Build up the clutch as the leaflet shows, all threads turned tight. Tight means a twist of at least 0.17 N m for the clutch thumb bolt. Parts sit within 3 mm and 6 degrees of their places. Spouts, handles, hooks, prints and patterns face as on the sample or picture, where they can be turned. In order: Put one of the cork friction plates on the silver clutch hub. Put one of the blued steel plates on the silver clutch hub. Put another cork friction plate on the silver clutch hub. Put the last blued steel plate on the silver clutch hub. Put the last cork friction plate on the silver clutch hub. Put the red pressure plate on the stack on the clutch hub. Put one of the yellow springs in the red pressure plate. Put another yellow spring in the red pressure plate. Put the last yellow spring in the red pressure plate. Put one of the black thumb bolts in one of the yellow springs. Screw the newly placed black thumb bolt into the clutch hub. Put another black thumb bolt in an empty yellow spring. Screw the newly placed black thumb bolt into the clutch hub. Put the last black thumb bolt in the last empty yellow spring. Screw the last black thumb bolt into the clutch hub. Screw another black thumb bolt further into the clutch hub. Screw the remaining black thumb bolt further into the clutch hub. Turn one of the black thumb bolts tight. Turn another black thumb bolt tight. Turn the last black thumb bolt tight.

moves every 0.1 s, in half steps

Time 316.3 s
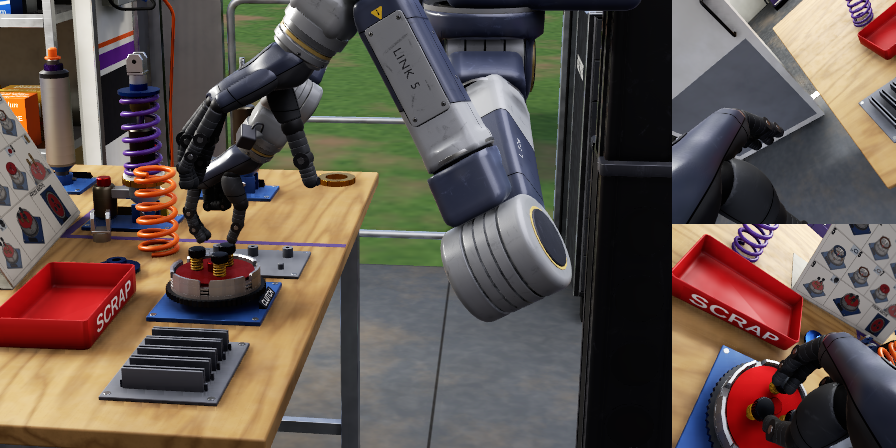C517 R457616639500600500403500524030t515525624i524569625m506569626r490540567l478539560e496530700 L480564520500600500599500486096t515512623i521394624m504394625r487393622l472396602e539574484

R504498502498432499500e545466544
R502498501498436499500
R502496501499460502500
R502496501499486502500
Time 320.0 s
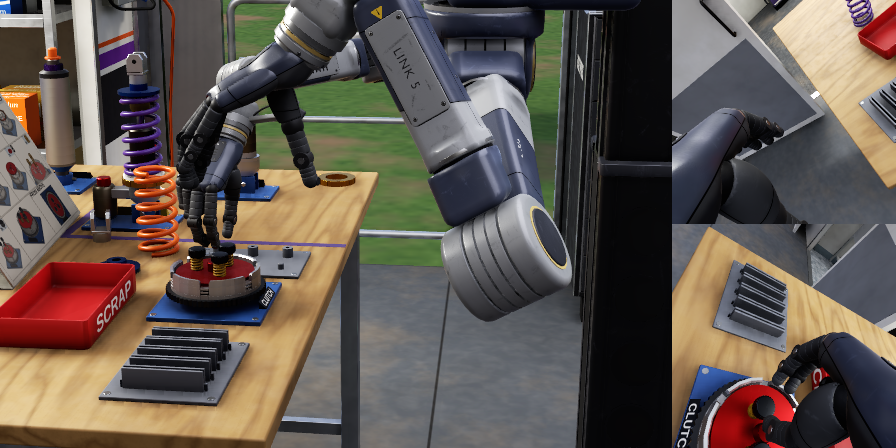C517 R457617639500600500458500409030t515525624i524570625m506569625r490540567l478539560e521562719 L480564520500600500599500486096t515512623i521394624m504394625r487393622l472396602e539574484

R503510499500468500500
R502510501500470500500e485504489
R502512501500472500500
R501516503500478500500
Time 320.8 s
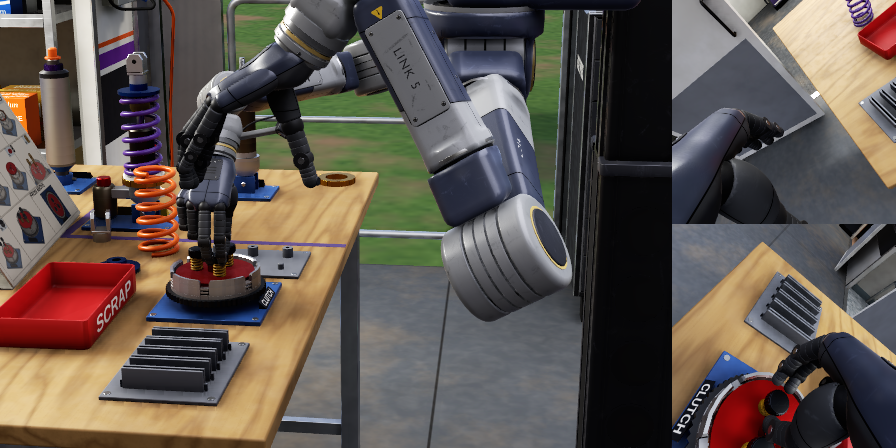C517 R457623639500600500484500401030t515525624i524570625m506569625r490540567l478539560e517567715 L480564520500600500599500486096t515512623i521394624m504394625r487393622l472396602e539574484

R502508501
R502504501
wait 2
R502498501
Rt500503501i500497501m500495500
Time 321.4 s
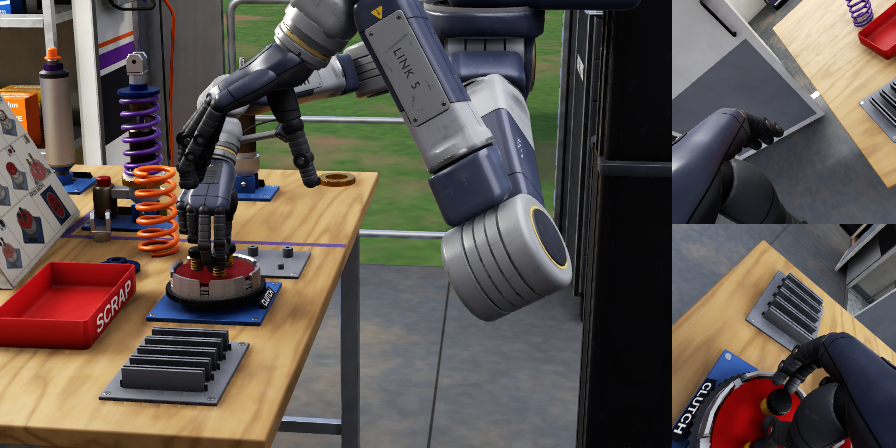C517 R457624639500600500484500401030t515525624i524570625m506569625r490540567l478539560e517567714 L480564520500600500599500486096t515512623i521394624m504394625r487393622l472396602e539574484

Rt500511501i500489501m500488500
R502498501499502502500t500511500i500488500
Rt500506499i499496499m500497499r500500499l501501499
Rt501514495i498496497m499494496r500500497l501501498
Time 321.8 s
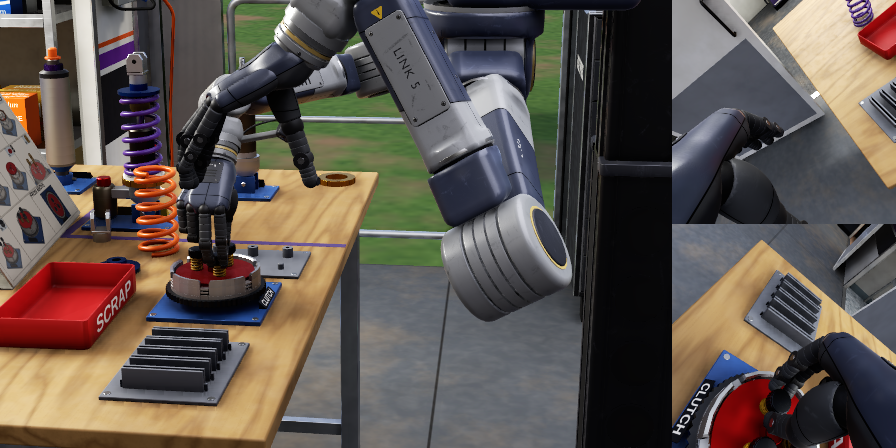C517 R457624639500600500483500401018t515529626i525562626m507563627r490540566l478539560e518568715 L480564520500600500599500486096t515512623i521394624m504394625r487393622l472396602e539574484

R501500503500502500500t502524491i498492496m499490494l501500497
Rt503527490i498489496m499487494r500500497l501500497
Rt503526490i498487496m500486494r500500497
R501496498500506500500r500500497l501500497
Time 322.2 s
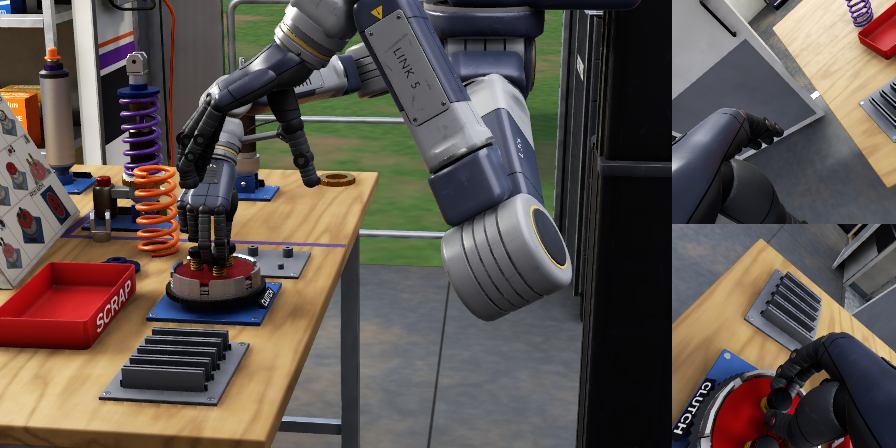C517 R457624639500600500482500402016t515531624i524563625m506563625r490540563l479539556e518568715 L480564520500600500599500486096t515512623i521394624m504394625r487393622l472396602e539574484

R500496500502524501500t502526490r500500497
R502498501502546501500r500500497l500500498e518484518
R504498502500566500500r500500497l500500498e527490520
R504498500500578500500t501521492i498490497m499489495l500500498e538532507
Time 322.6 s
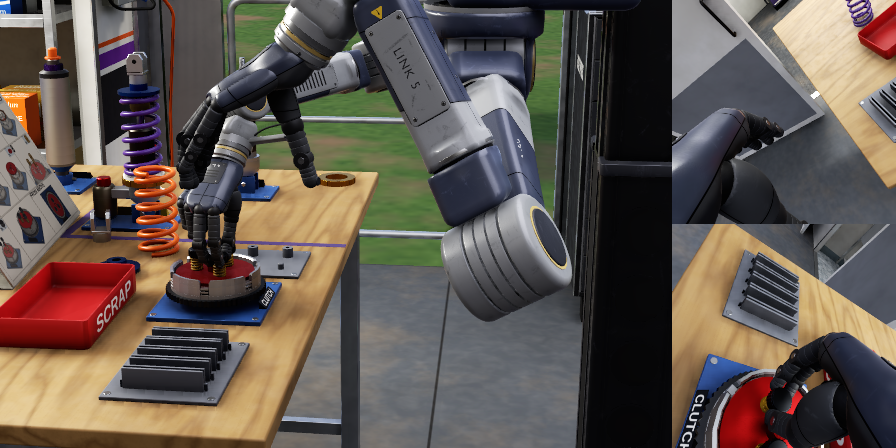C517 R457624639500600501452501412016t516531624i524562625m507563625r490540559l479539554e522566718 L480564520500600500599500486096t515512623i521394624m504394625r487393622l472396602e539574484

R503498499500582500500t502524491i498488496m499487494r500501498l500501498e539568488
R503498499499584502500t503527489i498487495m499485493
R503498499499578502500t503530487i498486495m499484493
R502496501500566500500r499501499l500501499
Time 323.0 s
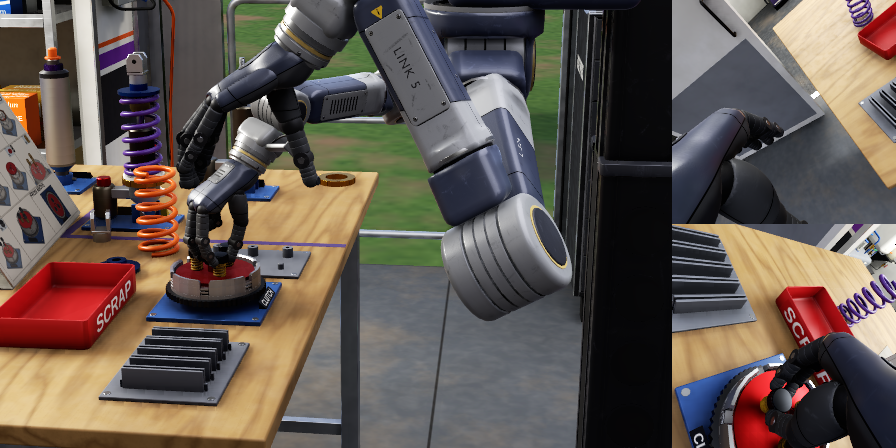C517 R457625639500600500411500455016t515531624i524562625m507562625r491541557l479540552e528579714 L480564520500600500599500486096t515512623i521394624m504394625r487393622l472396602e539574484

R500496500500544500500
Rr499501499l500501499
R502496501502504501500
R502496501
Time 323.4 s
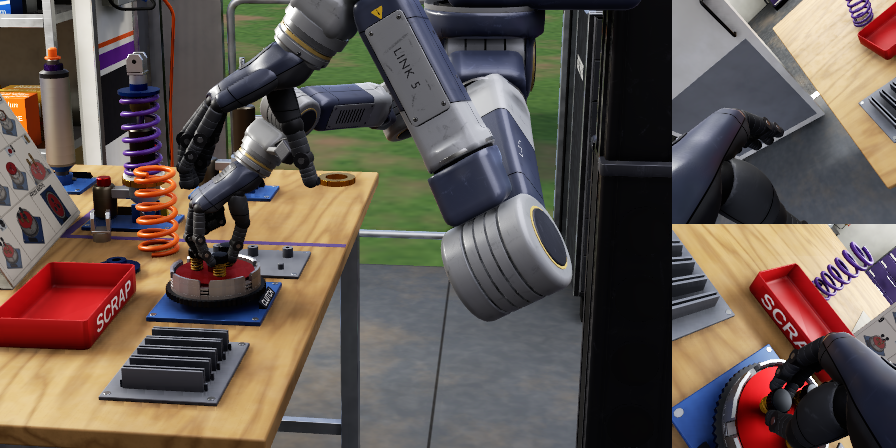C517 R457624639500600500404500474016t515531624i524562625m507562625r490541556l478541551e528584711 L480564520500600500599500486096t515512623i521394624m504394625r487393622l472396602e539574484

Rt503529489i497488496m499485493r500501500
Rt501514496i499494498m499493497
R502496501500498500500t500499500i501500500m500501500r500499500
Rt500499500i500501500m500502500r500499500
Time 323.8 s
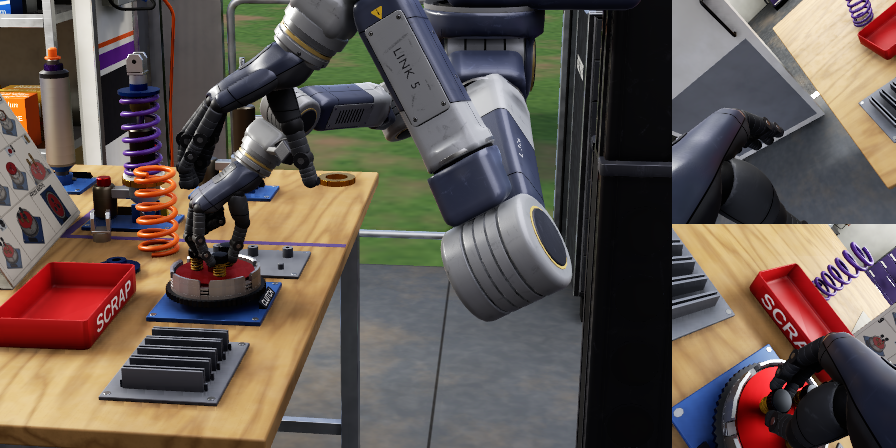C517 R457624639500600500404500473018t515530625i524562625m506563626r490542556l478541551e528584711 L480564520500600500599500486096t515512623i521394624m504394625r487393622l472396602e539574484

R502498501500498500500t500498500i500503500m501503500
R502498501500486500500t500497500i500504500m500504500
R502500501500466500500t500495500i500506500m500505500r500500502l500499502
R504502502501446498500i500504500r500499506l501498505
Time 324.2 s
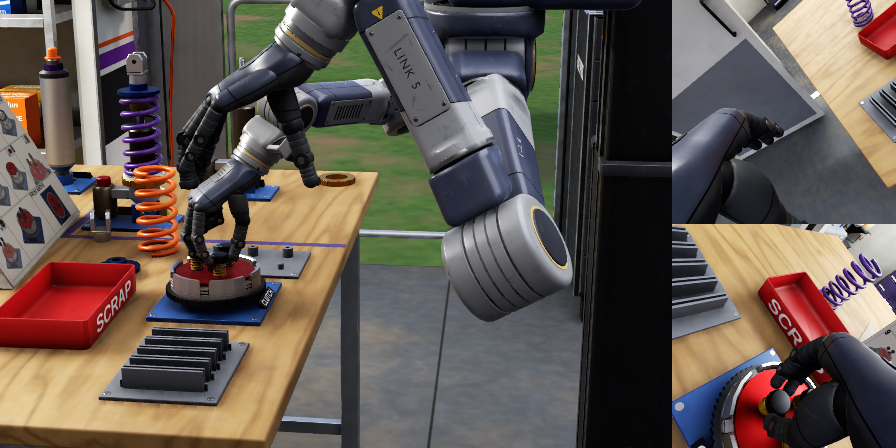C517 R457624639499600500408500461026t515526625i525566625m507567626r490541557l478541551e528581713 L480564520500600500599500486096t515512623i521394624m504394625r487393622l472396602e539574484

R504502502501430498500t500498500i499502500l500499504
R501500503499422497500r500500503
R501498503498420499500t500501500r500500502l500500502
R500496500497420501500t500504500i500497500m500497500r500500504l501499505
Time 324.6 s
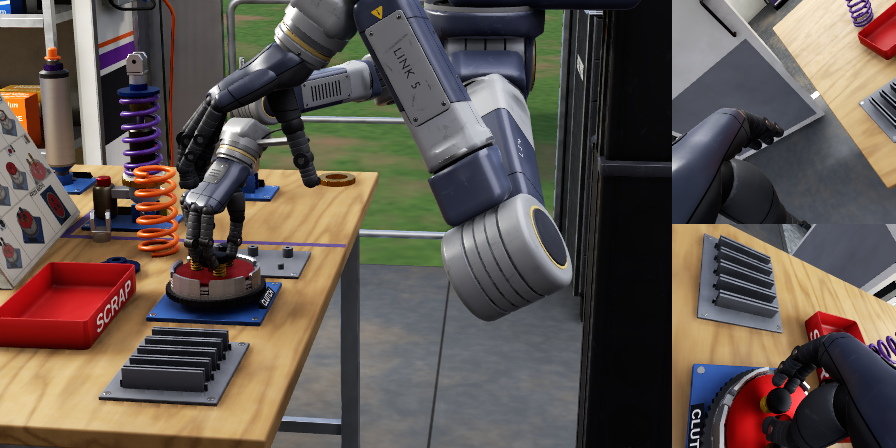C517 R457624640500600501443501418030t515524625i524569625m507569626r490540562l478540555e524570717 L480564520500600500599500486096t515512623i521394624m504394625r487393622l472396602e539575484

R501498498498428499500t500512500i500489500m500488500l501499504
R503498499498442499500t501507499i500497500m500496499
R504498502500466500500t500502500i500498500m500497500
Rt501510497i499495498m499495498
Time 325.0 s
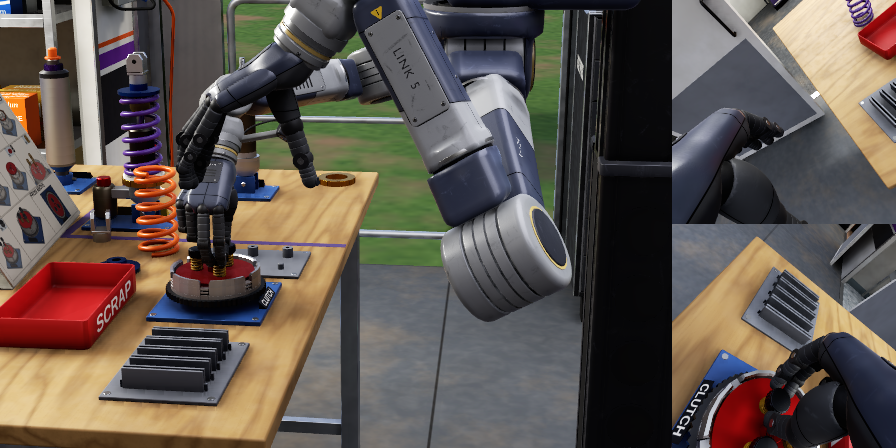C517 R457624639500600500481500402020t516529625i524565626m507564626r490540566l479539559e518570714 L479564520500600500599500486096t515512623i521394624m504394625r487393622l472396602e539575484

Rt501521493i498488496m499489496r500500497l500500498
R502500501500502500500t503532487i497483494m499484493l501500497
R502500501499520502500r500500497
R502498501499544502500r500500497l501501497e524496516
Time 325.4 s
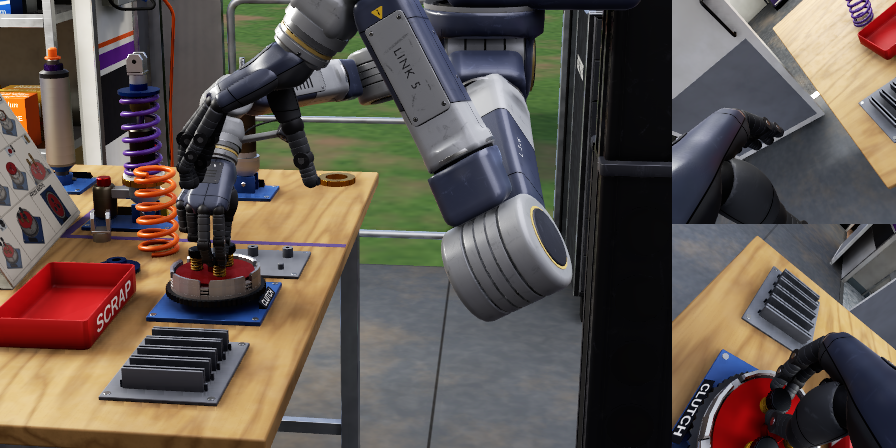C517 R457624639500600500476500403016t515531624i523562625m506562625r490540563l479539557e520570714 L480564520500600500599500486096t515512623i521394624m504394625r487393622l472396602e539574484

R504500502500564500500r500500497e533506516
R504500500500578500500t503530487l500500498e544548499
R503500499500586500500r500501497l500500498e542570483
R503500499500588500500
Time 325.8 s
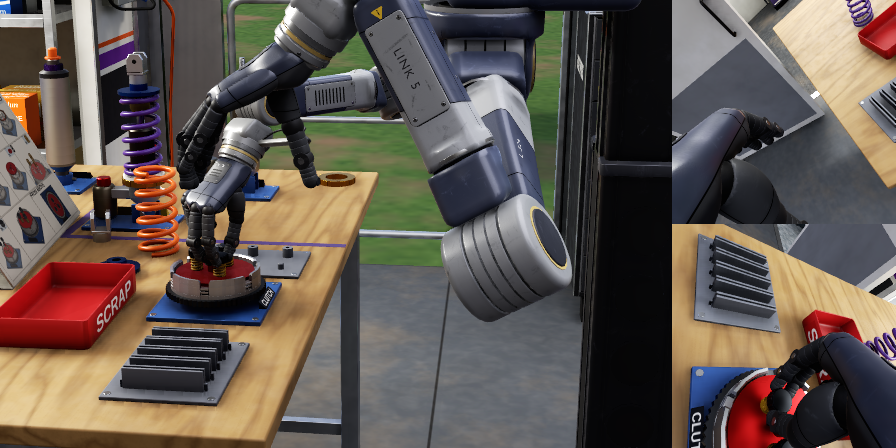C517 R457624639500600500429500430016t514531624i523562625m506562625r490540560l479540554e528578715 L480564520500600500599500486096t515512623i521394624m504394625r487393622l472396602e539574484

R502498501502580501500m499485493r500501497l500501498
R500498500501566503500
R500498500499544502500
R501496503500520500500r500501499l500501499
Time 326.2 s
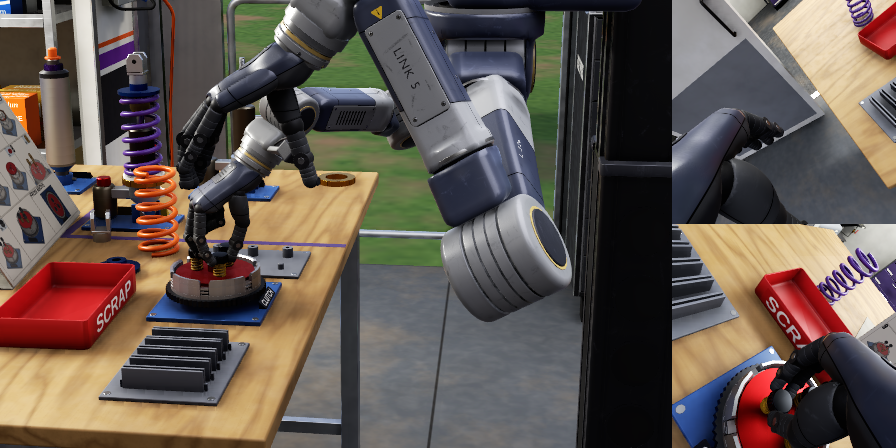C517 R457624639500600500404500471016t513531624i523561625m505562625r490541557l479541552e530588709 L480564520500600500599500486096t515512623i521394624m504394625r487393622l472396602e539574484

hold
hold
Rt506529489i498486495
R501498503t503514496i499493498m500493497
R501498503500498500500t500499500i500501500m500500501
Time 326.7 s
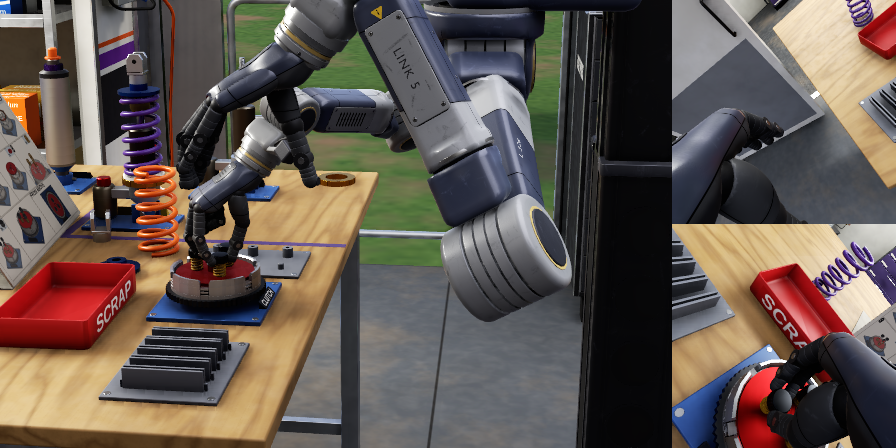C517 R457624639500600500404500473016t513531624i524562625m505563626r490542557l478541551e529588708 L480564520500600500599500486096t515512623i521394624m504394625r487393622l472396602e539574484

Rt500499500i500502500m500502500
R502498501500496500500t500498500i500503500m500503500
R502500501500478500500t500497499i500503499m500504499
R502500501500458500500t500495500i500505500m500505500r500499502l500499502
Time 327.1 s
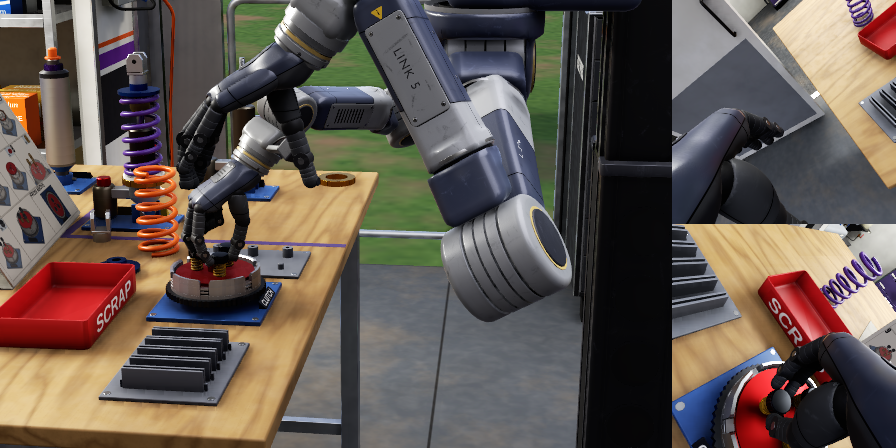C517 R457624639500600501408500462023t513527624i524565625m505566626r490542557l478541552e530586710 L480564520500600500599500486096t515512623i521394624m504394625r487393622l472396602e539574484

R504500502500436500500t501496500i500504500r500497503l501498503
R504502502501418498500m501502500r500499506l501498505
R501500503498414499500t502500500l500500504
R500498500498414499500r500500503l500500502
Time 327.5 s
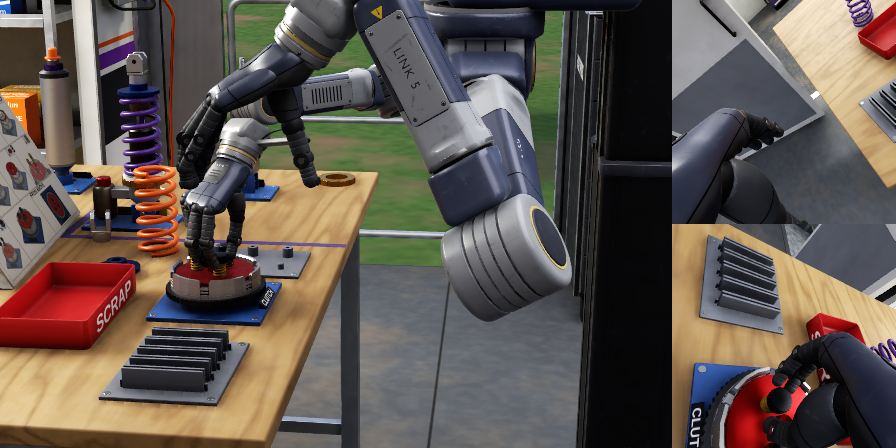C517 R457624640500600501445501417030t514524624i524569625m506569626r490540563l478540557e526576715 L480564520500600500599500486096t515512623i521394624m504394625r487393622l472396602e539575484

R500496500498424499500t501510500i500492500m500491500r500500504l500500504
R501496498498438499500t500512500i500489500m500488500
R503498499498458499500t500504500i500496500m500497499
Rt501508497i499498498m500498497r500501500l500500499
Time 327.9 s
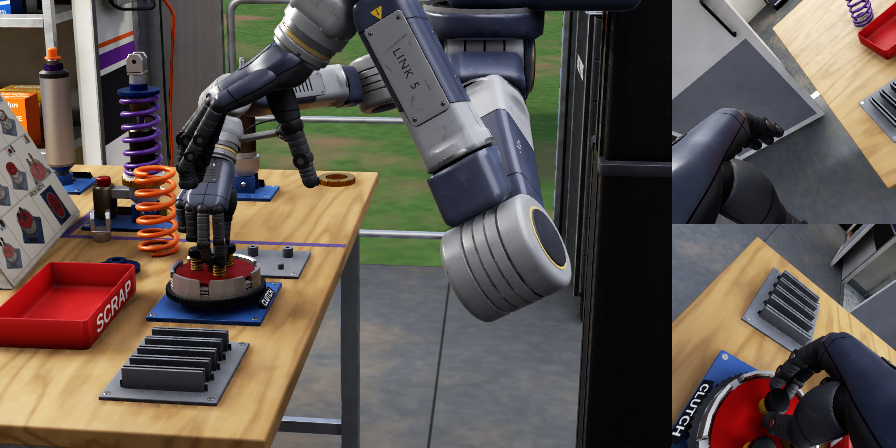C517 R456624639500600500482500402019t515529625i524564626m506563626r490540566l479539560e519573713 L480564520500600500599500486096t515512623i521394624m504394625r487393622l472396602e539574484

Rt502521492i498493496m499494495r500500497l500500497
Rt503530487i498488495m499488494l501500497
R503498499499514502500r500500497l501501497
R503498499501536503500i498487496m500487495r500500497e521498513
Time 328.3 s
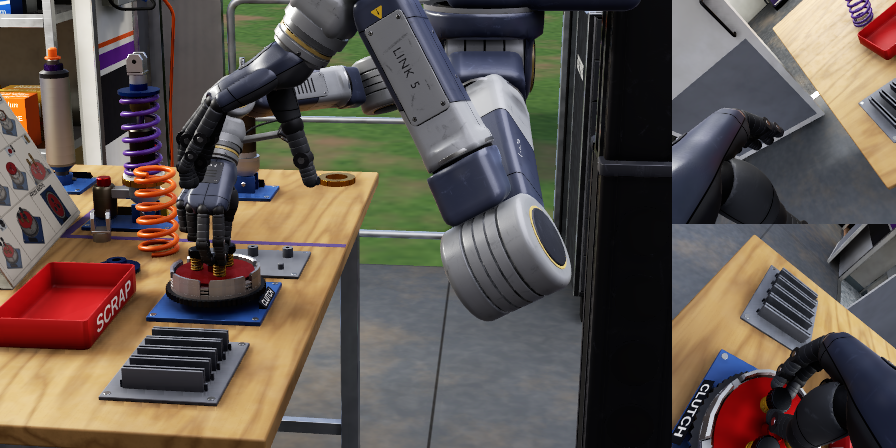C517 R457624640500600500474500403016t514532624i524563624m506563624r491540563l479540556e520574713 L480564521500600500599500486096t515512623i521394624m504394625r487393622l472396602e539574484

R503498499502558501500l500500498
R503500499500576500500i498487496r500500497l500500498e541526506
R503500499500584500500l500500498e542548493
R503500499500588500500t506528489r500500497l500501498
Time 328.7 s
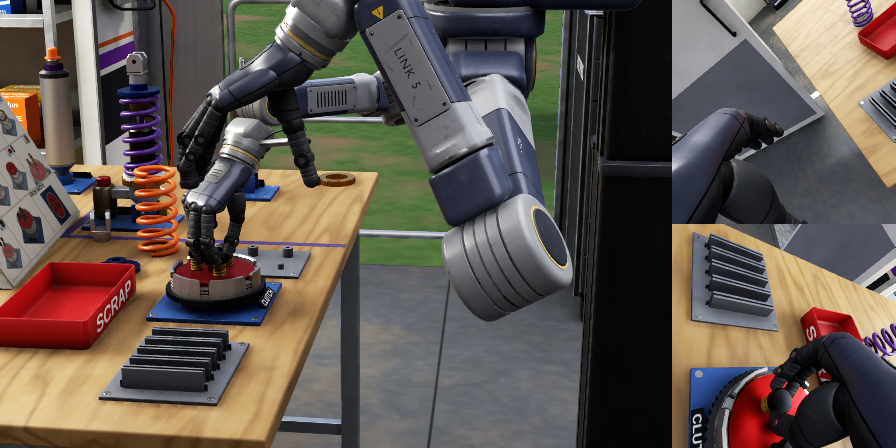C517 R457624639501600500427501432016t511532623i524562624m506563624r491540559l479540554e528579714 L480564520500600500599500486096t515512623i521394624m504394625r487393622l472396602e539575484

R500498500501584503500
R500498500501570503500r499501498l500501498
R500498500499552502500t510528488
R499496502500528500500
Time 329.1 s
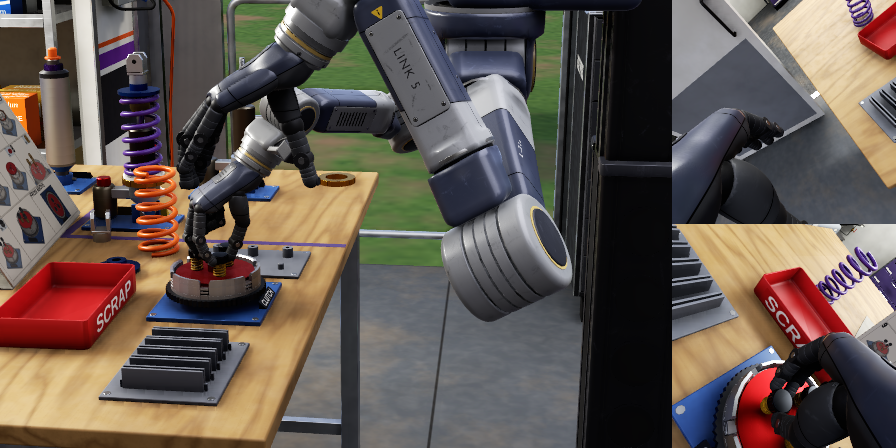C517 R457624639500600500404499472015t509532623i524561624m506563624r490541557l478541552e530588708 L480564520500600500599500486096t515512623i521394624m504394625r487393622l472396602e539574484

Rt513529488r500501499l500501499
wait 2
Rt508518494i498493498m499493497
R503498499t501503500i500499500m500499500
R503498499500498500500t500499500i500501500m500501500
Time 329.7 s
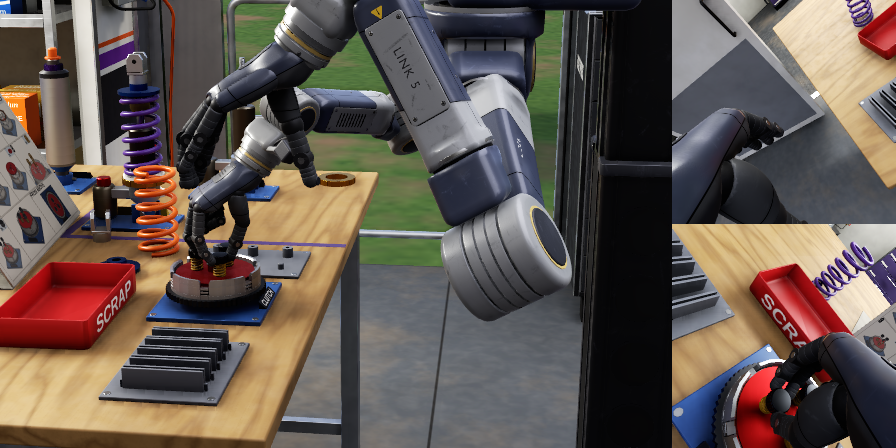C517 R457624639500600500404500473016t509531623i524562625m506562625r490542556l478542551e530589708 L480564520500600500599500486096t515512623i521394624m504394625r487393622l472396602e539574484

R503498499500494500500t500498500i500502500m501503500
R502498501500478500500t501497500i500504500m500504500
R502500501500458500500t502495500i500505500m500505500r500499502l500499501
R504500502501436498500t504495500m500504500r500498503l501498505
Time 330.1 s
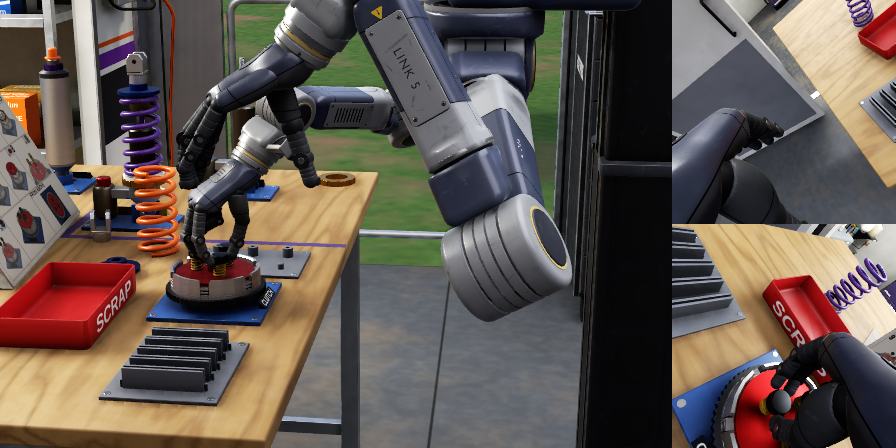C517 R457624639500600500410500457024t510527624i524566625m506567625r490541557l478542551e530586710 L480564520500600500599500486096t515512623i521394624m504394625r487393622l472396602e539574484

R503500503501420498500t504497500i499502500m500502500r500499506l500499503
R500500504498414499500t504499500l501498505
R499498502498412499500t503501501i499501501r500500506l500499504
R500496500497422501500t502509501i500493501m500492501l501499505
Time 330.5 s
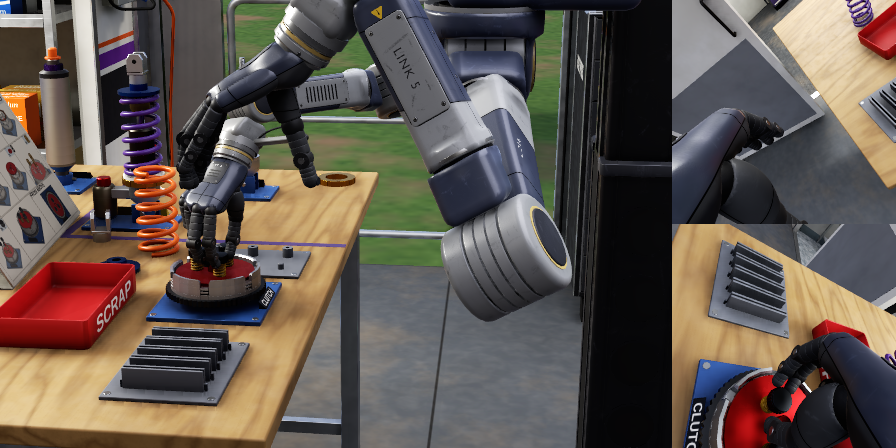C517 R457624640500600501452501412029t514524624i524568625m506569625r490540563l479539557e524575715 L480564520500600500599500486096t515512623i521394624m504394625r487393622l472396602e539575484

R501498498497436501500t501511500i500489500m500489500r500500503
R502498501500460500500t500504500i500496500m500497500
R502498501t501510497i499496498m500498498r500500499l500500499
Rt501522492i498491496m499493496r500500497l500500497
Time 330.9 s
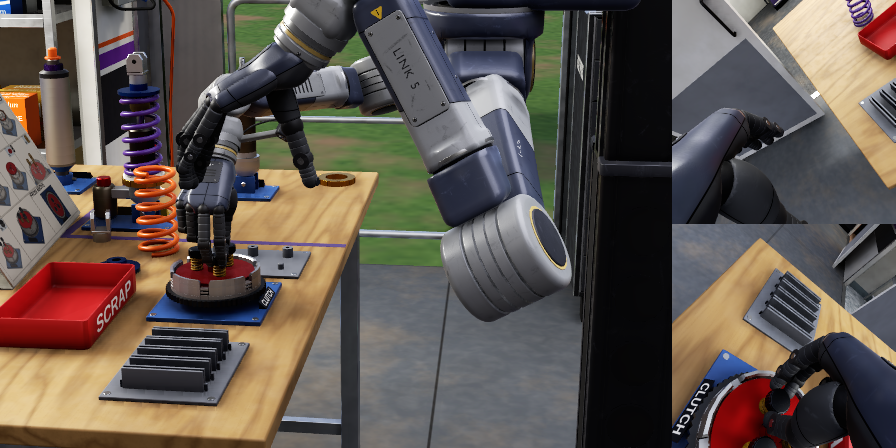C517 R457624639500600500482500402019t516529625i524563626m506563625r490540566l479539560e519574712 L480564520500600500599500486096t515512623i521394624m504394625r487393622l472396602e539575484

Rt502531487i498486494m499488494
R503498499500516500500i498486495r500500497l501500497
R503498499500538500500t502529488i498484495m500487495r500500497e523500514
R503498499499560502500t503529488m500487495l501501498
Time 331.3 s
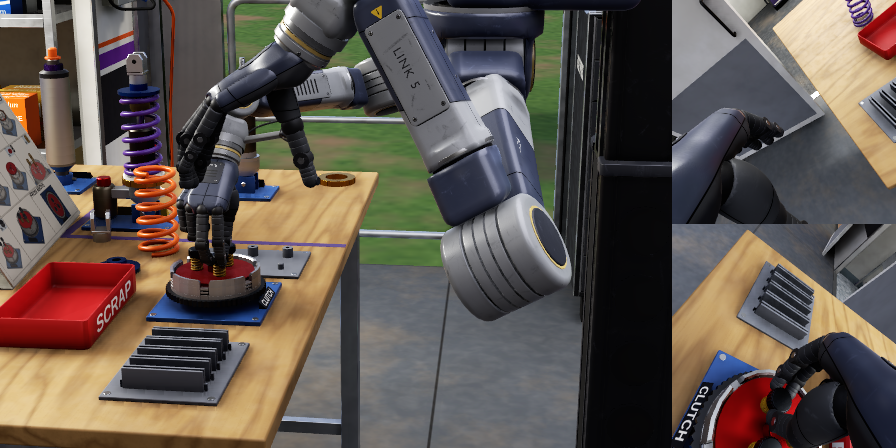C517 R457624640500600501469501405016t514532624i524562625m506563624r490540562l479539556e522575714 L480564520500600500599500486096t515512623i521394624m504394625r487393622l472396602e539574484

R503500499501576503500r500500497l500500498e542530504
R502500501502584501500t508529488i497487495m499486494l500500498
R499500502500588500500m499485493r500501497l500500498e528550479
R499498502499584502500t514529488l500501498
